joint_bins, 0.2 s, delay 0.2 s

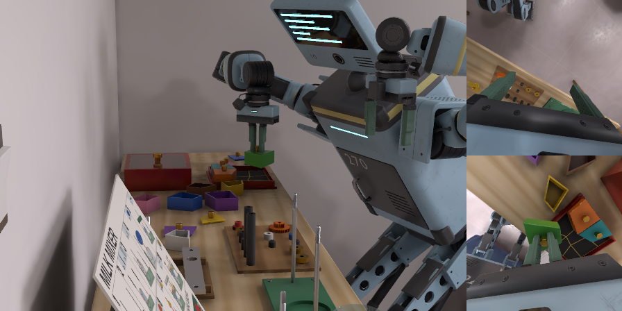R joints 152 49 -93 132 -65 91 46, 364 -181 126, 0 0 -100, 61 -80 0, 15. L joints 38 118 31 118 -49 103 -140, 345 365 258, 0 0 -100, 0 100 0, 110. Torso joints 274. Base. Camera 1279 1537 537, -43 -88 -22, -90 44 1

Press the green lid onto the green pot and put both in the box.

131 142 124 128 126 131 175 0 128 128 128 128 128 128 128 255 128 128 128 128
